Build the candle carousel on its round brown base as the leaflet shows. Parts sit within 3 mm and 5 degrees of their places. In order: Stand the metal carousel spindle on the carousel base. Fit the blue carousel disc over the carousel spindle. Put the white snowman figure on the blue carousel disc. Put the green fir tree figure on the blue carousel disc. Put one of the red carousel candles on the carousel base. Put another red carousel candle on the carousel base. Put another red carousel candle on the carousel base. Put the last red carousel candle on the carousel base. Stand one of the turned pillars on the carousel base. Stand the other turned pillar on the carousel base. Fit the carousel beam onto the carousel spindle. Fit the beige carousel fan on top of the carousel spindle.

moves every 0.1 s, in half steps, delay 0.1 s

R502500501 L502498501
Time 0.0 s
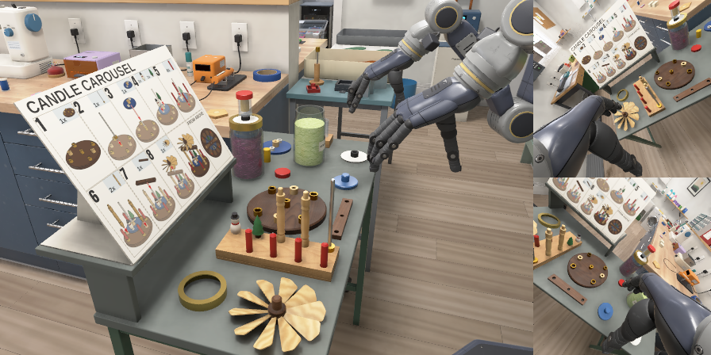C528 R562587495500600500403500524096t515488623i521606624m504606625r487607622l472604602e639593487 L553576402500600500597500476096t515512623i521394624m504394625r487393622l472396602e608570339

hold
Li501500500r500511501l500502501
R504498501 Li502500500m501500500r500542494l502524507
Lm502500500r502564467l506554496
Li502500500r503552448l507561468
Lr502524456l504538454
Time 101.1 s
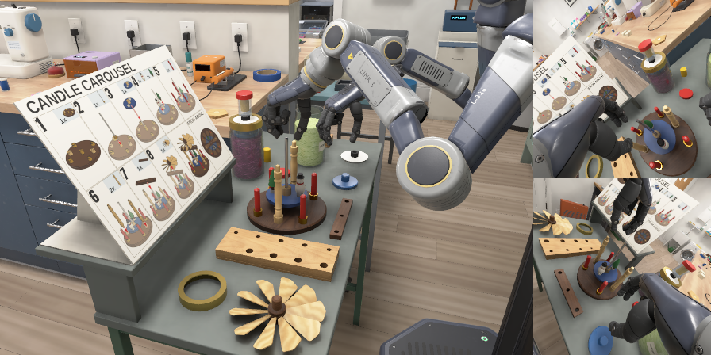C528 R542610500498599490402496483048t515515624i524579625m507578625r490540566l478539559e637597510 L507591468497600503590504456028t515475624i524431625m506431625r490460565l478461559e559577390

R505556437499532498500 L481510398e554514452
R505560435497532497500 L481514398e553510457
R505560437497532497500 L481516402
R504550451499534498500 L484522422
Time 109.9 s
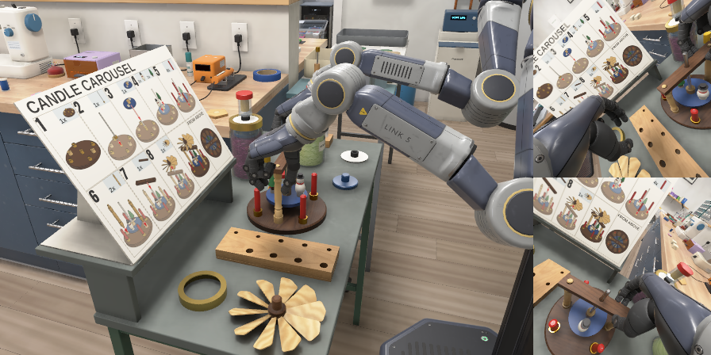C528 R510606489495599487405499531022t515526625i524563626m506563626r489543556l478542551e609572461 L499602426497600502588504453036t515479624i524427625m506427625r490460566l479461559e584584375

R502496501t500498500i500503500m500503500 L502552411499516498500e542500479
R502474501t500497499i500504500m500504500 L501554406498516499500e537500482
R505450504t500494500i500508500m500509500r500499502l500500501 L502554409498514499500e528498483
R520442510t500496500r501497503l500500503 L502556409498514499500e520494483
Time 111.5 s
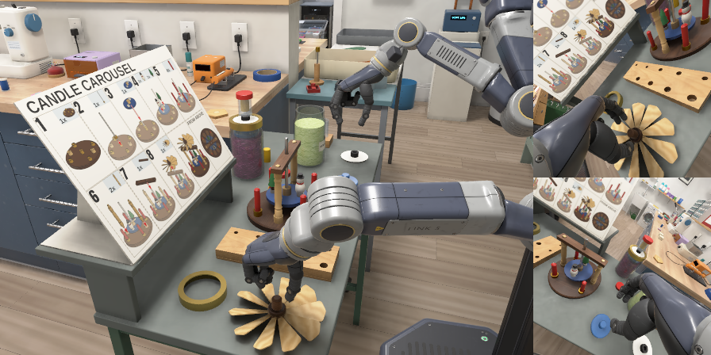C528 R549598507495599487405499530038t515520624i524573626m506573626r490540566l478540559e633581467 L499629392500600500575500434040t514480624i524426625m507425625r490460566l479461559e593583369

hold
L504514501t501496500i500504500m500503500
L504528501t501495500i500505500m500504500
L501532502m500504500
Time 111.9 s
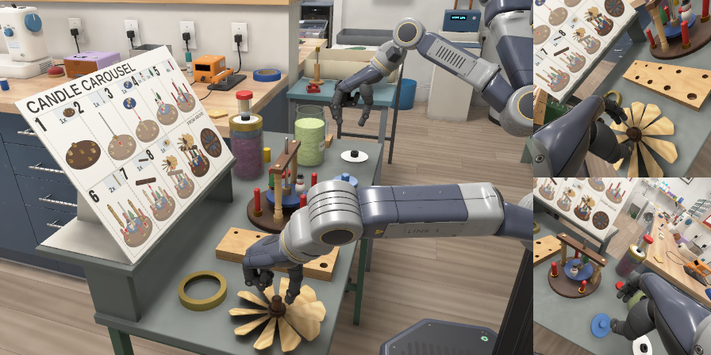C528 R549599507495599487405499530038t515520624i524573626m506573626r490540566l478540559e633581467 L499631392500600500575500434036t515479624i524428625m507427625r490460566l479461559e593583370

L501528502t500496500i500505500m500504500
L502516501t500497500i500504500m500504500
Lt500497500i500505500m500504500
Lt500497500i500505500m500504500
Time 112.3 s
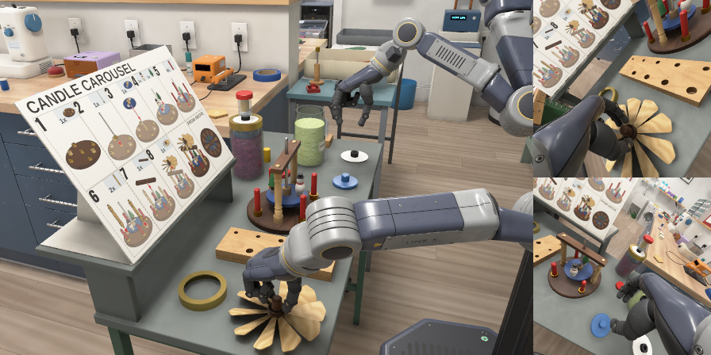C528 R549599507495599487405499530038t515520624i524573626m506573626r490540566l478540559e633581467 L499636392500600500575500434025t515474624i524435625m507432625r490460566l479461559e593585372

Lt500496500i500505500m500504500
Li500505500m500504500
Lt500496500i500505500m500504500
Lt500496500i500505500m500504500
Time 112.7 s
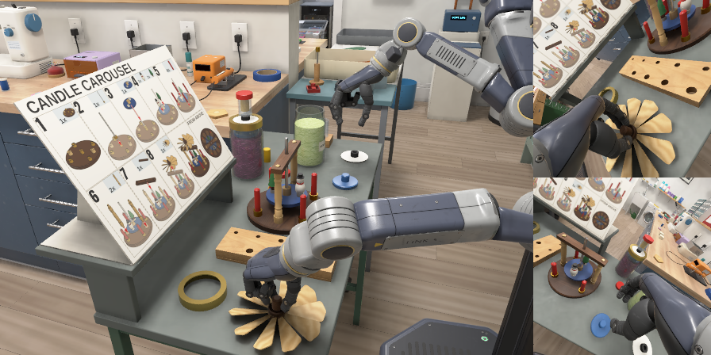C528 R549599507495599487405499530038t515520624i524573626m506573626r490540566l478540559e633581467 L499636392500600500575500434016t516470624i524440625m507437625r490460566l479461559e594585372

Li500505500m500504500
Lt500501500i499500500m500504500
Lm500504500
Lt500501500m500505500
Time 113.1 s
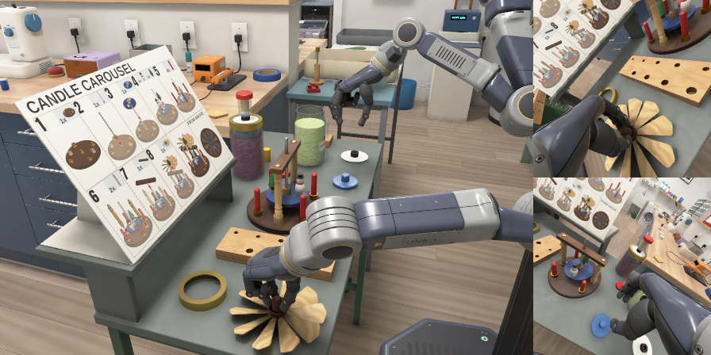C528 R549599507495599487405499530038t515520624i524573626m506573626r490540566l478540559e633581467 L499636392500600500575500434014t515470625i524441626m507442625r490460566l479461559e594585372

L502496501t500494499i500504499m499500500
L504476501t501488497i500507498m499501498r500500498l500500498
L503452503500504500500t500489497r500500497
L501426502500510500500t501490497i499506498m500503498l501500497e488478471
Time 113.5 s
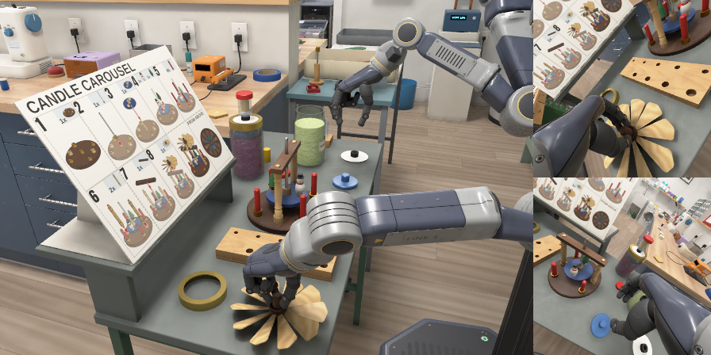C528 R549599507495599487405499530038t515520624i524573626m506573626r490540566l478540559e633581467 L499631392500600500574500433010t515468624i525443626m506442624r490460564l479461558e593584371

L502410509500514500500i498507498m500504499r500500497e481470465
L505410531500516500500t502491498r500500497l501499498e477472472
L508418557500518500500t503490497m500505498l500500498e472476481
L508432576500516500500t503491498m500503499r500500497l500500498
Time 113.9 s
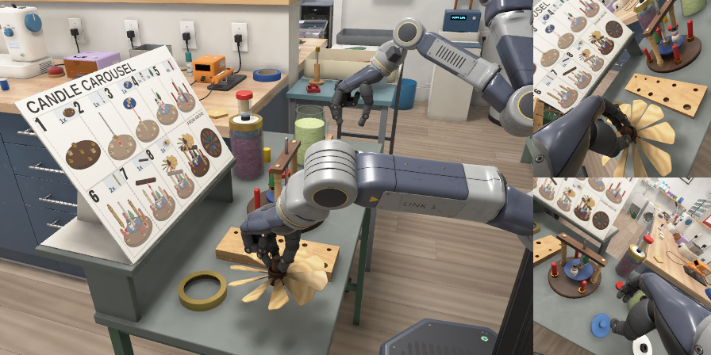C528 R549598507495599487405499530038t515520624i524573626m506573626r490540566l478540559e633581467 L500612399500600500566500425010t514468624i524443626m506443625r490460561l479460555e589578365

L510442584500514500500l500500498
L510450591500514500500r500499497l500499498
L512454593500514500500r500499497l500499498
L512456593500514500500e450482506
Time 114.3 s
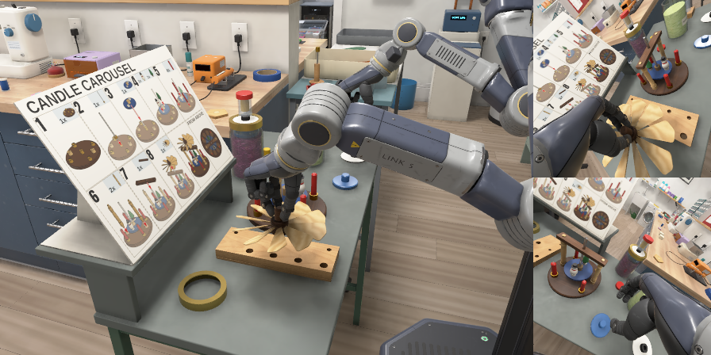C528 R549599507495599487405499530038t515520624i524573626m506573626r490540566l478540559e633581467 L502601418500600500557500418010t515468624i524443626m506442625r490459558l478459553e580576366

L512456593502514501500e445478509
L512456593502516501500r500499499l500499499e441476516
L511456595500516500500e437474523
L511456595500514500500e437474529
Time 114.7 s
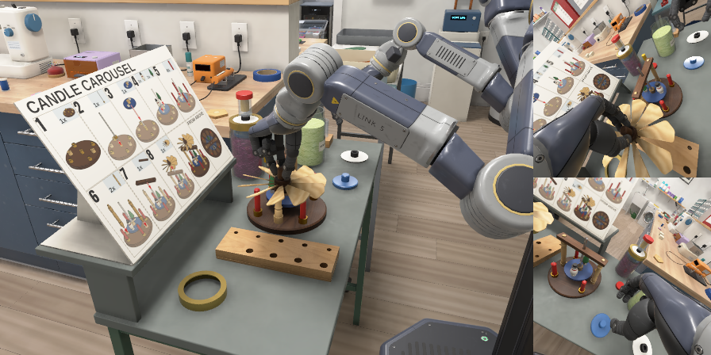C528 R549598507495599487405499530038t515520624i524573626m506573626r490540566l478540559e633581467 L504592439500600500547500412010t515468624i524443626m506442625r490458557l478459551e567570369

L512456593500514500500r500499499e438472533
L512456593502514501500e437468537
L512458593502514501500
L512458593500514500500
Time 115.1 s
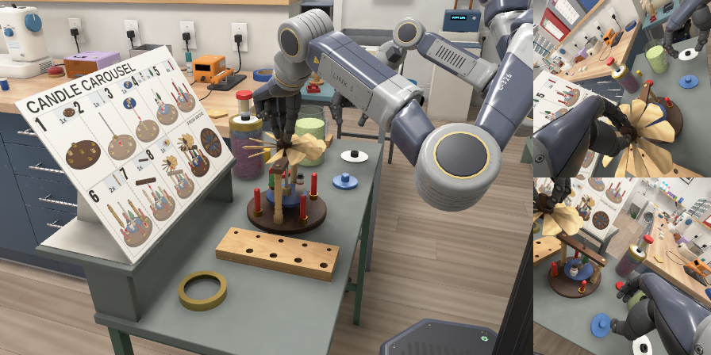C528 R549599507495599487405499530038t515520624i524573626m506573626r490540566l478540559e633581467 L506582459500600500537500407010t515468624i524443626m506442625r490457556l478458551e553563377

L510462593500512500500
L511486583502516501500
L509512566502518501500
L505530537501514502500t502489497i498509497e496504522
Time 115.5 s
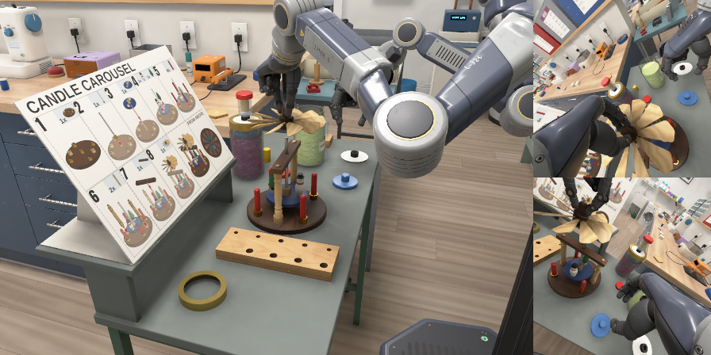C528 R549599508495599487405499530038t515520624i524573626m506573626r490540566l478540559e633581467 L507579476501600500527500404010t515468624i524443626m506442625r490457556l478458551e545559387

L503536511t502491497i498508497
L502524499500502500500
hold
L504500501
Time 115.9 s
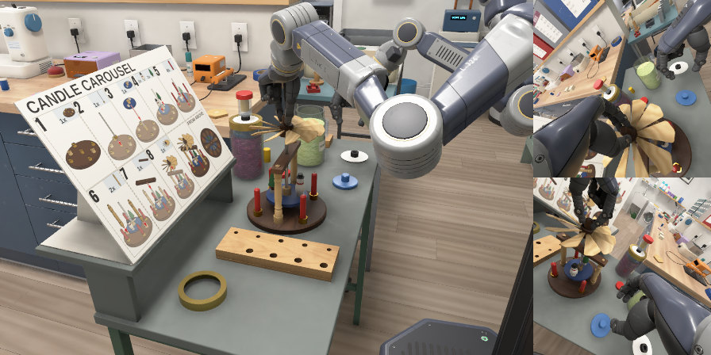C528 R549598507495599487405499530038t515520624i524573626m506573626r490540566l478540559e633581467 L507584479500600500523500403010t515468624i524443626m506443625r490457556l478458551e545560389

hold
hold
hold
L502498499
hold
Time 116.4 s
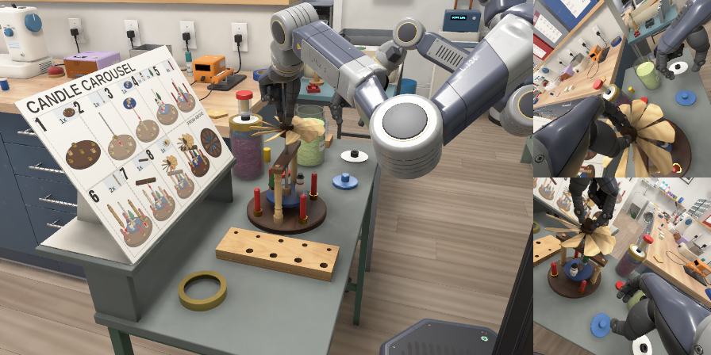C528 R549599507495599487405499530038t515520624i524573626m506573626r490540566l478540559e633581467 L507585479500600500523500403010t515468624i524443626m506443625r490457556l478458551e545561389

hold
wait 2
L502500501502496501500
L502500501504490501500
L502500501504488499500
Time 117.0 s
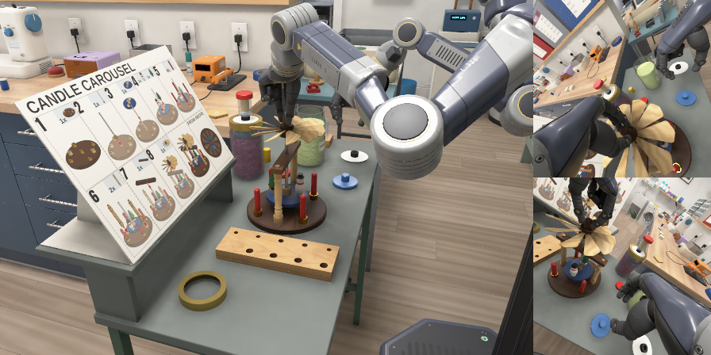C528 R549599507495599487405499530038t515520624i524573626m506573626r490540566l478540559e633581467 L507585479500600501525501403010t515468624i524443626m506443625r490457556l478458551e546562389

L501500502504490499500
L501500502504490501500
L502500501504488501500
L504500501504488499500t503490498m500502499
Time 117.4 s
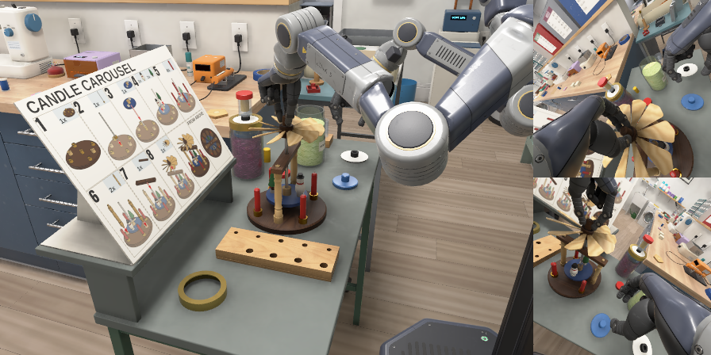C528 R549599507495599487405499530038t515520624i524573626m506573626r490540566l478540559e633581467 L507585479500600504533504406010t515468624i524443626m506443625r490457556l478458551e548564388

L504502501504490499500
L502506501
L502510501
L502518501
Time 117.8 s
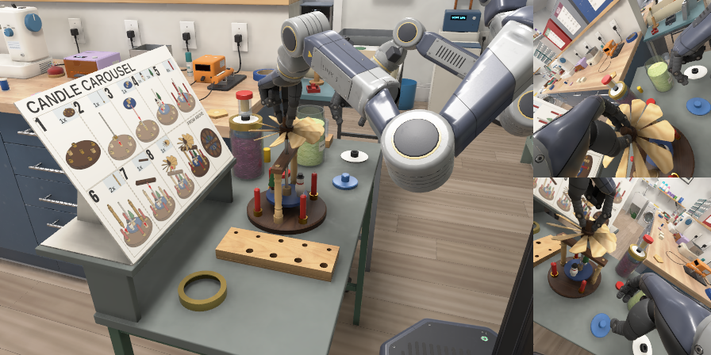C528 R549598507495599487405499530038t515520624i524573626m506573626r490540566l478540559e633581467 L507586479500600507538506408010t515468624i524443626m506443625r490457556l478458551e549566388

L502522501
L502518501
L502510501
L504504501
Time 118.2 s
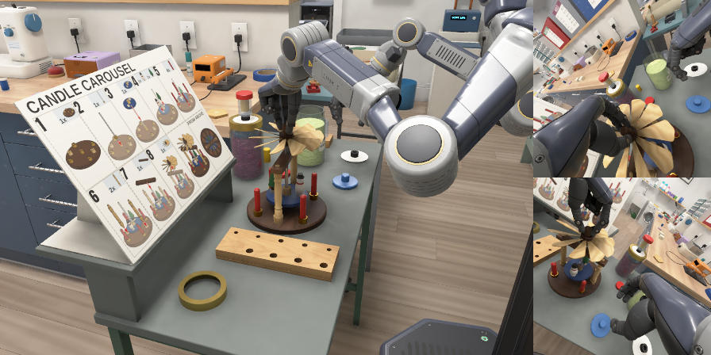C528 R549599507495599487405499530038t515520624i524573626m506573626r490540566l478540559e633581467 L507590479500600507538506408010t515468624i524443626m506443625r490457556l478458551e551568388

hold
hold
hold
Lt501495499i499504499m500501500
L502498501t500501500i500501500m500500501
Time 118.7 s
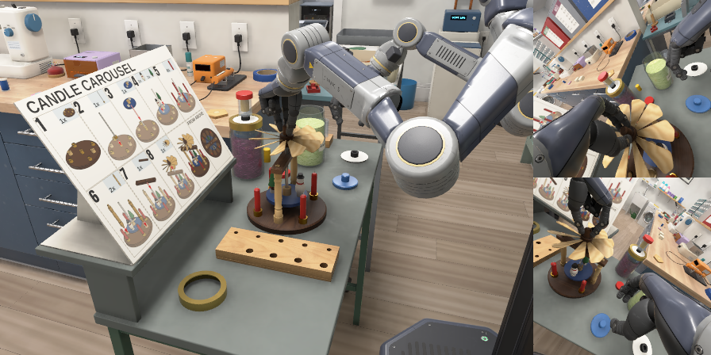C528 R549599507495599487405499530038t515520624i524573626m506573626r490540566l478540559e633581467 L507591479500600507538506408010t515468624i524443626m506443625r490457556l478458551e551568388

Lt500502500i500498500m500498500
L502494501t500503500i500497500m500497500
L502474501t500503500i500496500m500496500e487484496
L506452495t500507500i500490500m500492500r500501502l500501501
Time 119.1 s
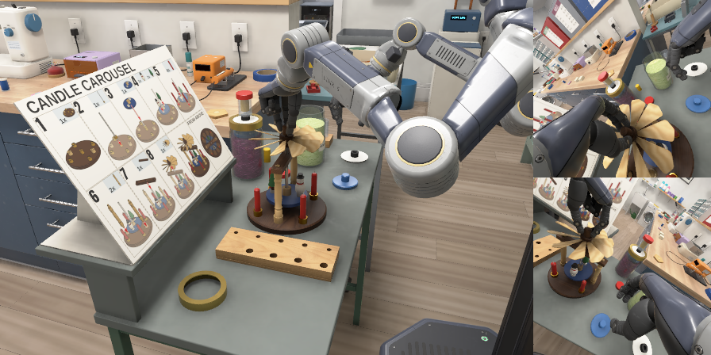C528 R549599507495599487405499530038t515520624i524573626m506573626r490540566l478540559e633581467 L507590479500600507538506408015t515471625i524441626m506440625r490457556l478458551e550566387

L516456467t500514500i500483500m500484500r500503503l500501503
L528472435498500501500t500519500i499478500m500478500r500502506
L536484417496500501500t500514499r500501504l501502506
L539488413496500499500i500491499r500500503l501501504
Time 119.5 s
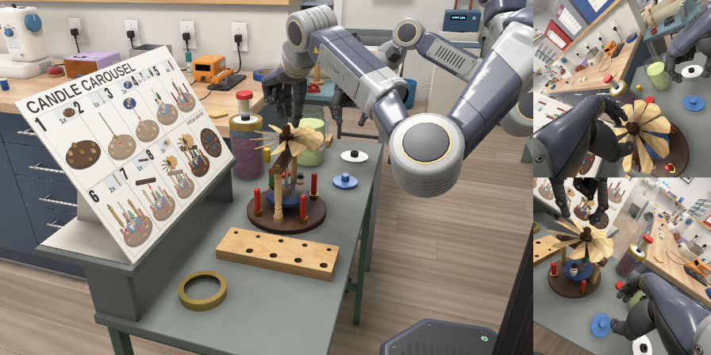C528 R549599508495599487405499530038t515520624i524573626m506573626r490540566l478540559e633581467 L511582469499600506538505408051t515487625i524421626m506421625r490460560l478459554e554566379

L539488412496500499500t500502500r500500502l500500503e550508444
L537488411496500499500r500500502l500500502
L537488413496500499500r500500502
L539488413496500499500r500500502
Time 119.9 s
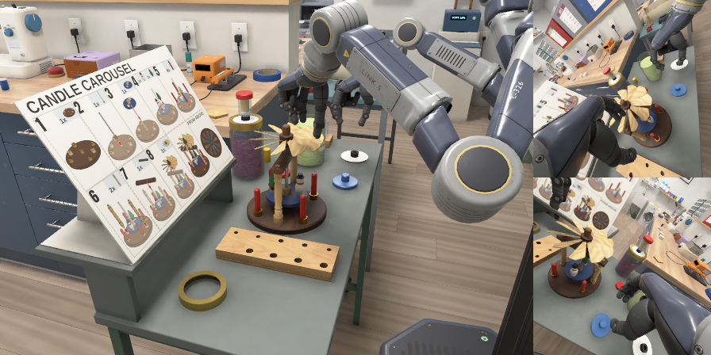C528 R549598507495599487405499530038t515520624i524573626m506573626r490540566l478540559e633581467 L519579449499600504539504408060t515491625i524415625m506416625r490460563l478461558e567569368

L539488412496502499500r500500502l501500501
L536488415496502499500
L532490430496500499500r500500501e547498470
L524492447
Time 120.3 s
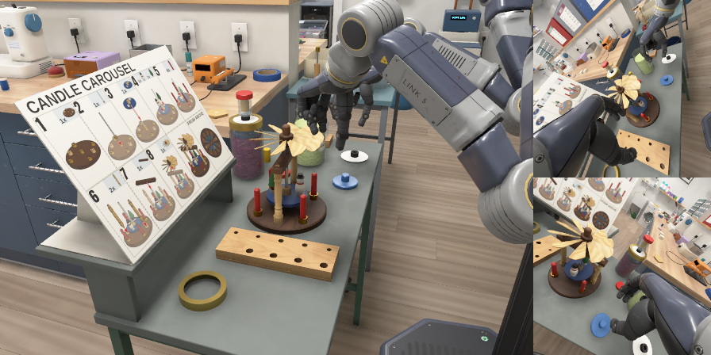C528 R549598507495599487405499530038t515520624i524573626m506573626r490540566l478540559e633581467 L526577430499600502539502408060t515491625i524415625m506416625r490460565l479461559e580571361

L515496471
hold
hold
L501498502498500499500
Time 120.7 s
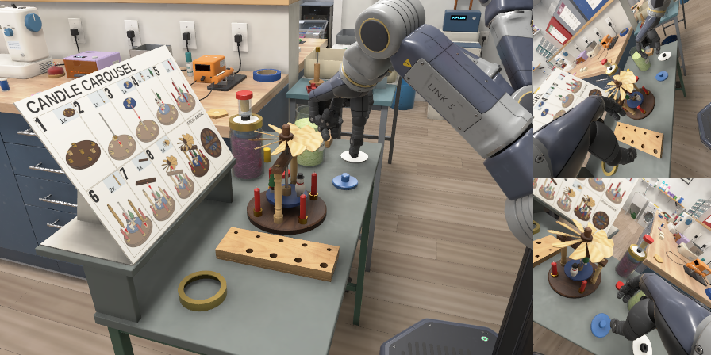C528 R549598507495599487405499530038t515520624i524573626m506573626r490540566l478540559e633581467 L529576425499600501539501408060t515491625i524415625m506416625r490460566l479461559e582571360

hold
hold
hold
hold
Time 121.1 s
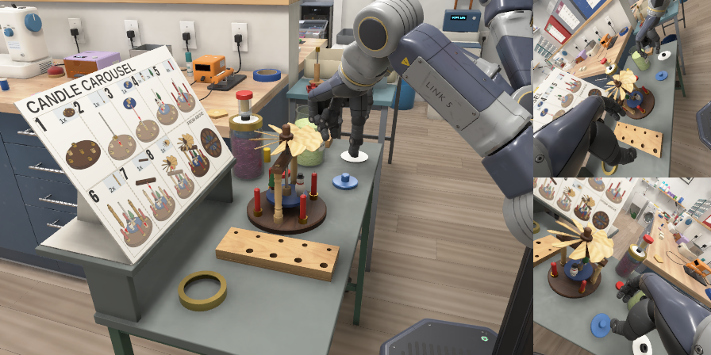C528 R549599507495599487405499530038t515520624i524573626m506573626r490540566l478540559e633581467 L529576425500600500539500408060t515491625i524415625m506416625r490460566l479461559e582571359

hold
hold
hold
hold
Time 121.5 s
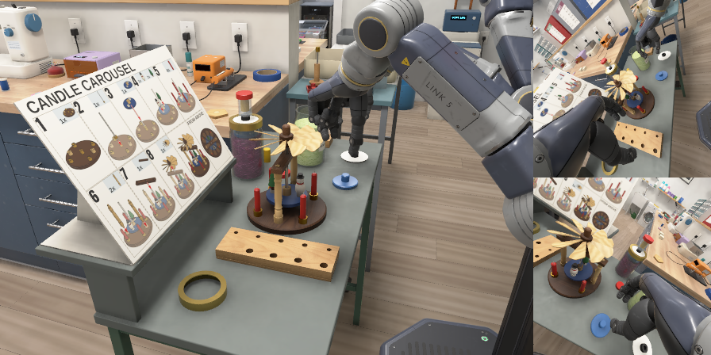C528 R549599507495599487405499530038t515520624i524573626m506573626r490540566l478540559e633581467 L529576425500600500539500408060t515491625i524415625m506416625r490460566l479461559e582571359

hold
hold
hold
hold
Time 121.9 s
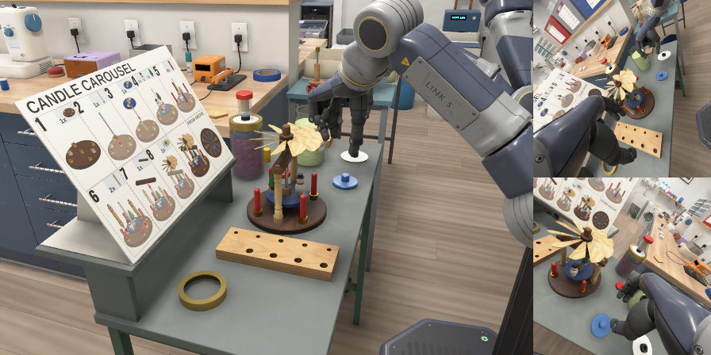C528 R549599507495599487405499530038t515520624i524573626m506573626r490540566l478540559e633581467 L529576425500600500539500408060t515491625i524415625m506416625r490460566l479461559e582571359

done
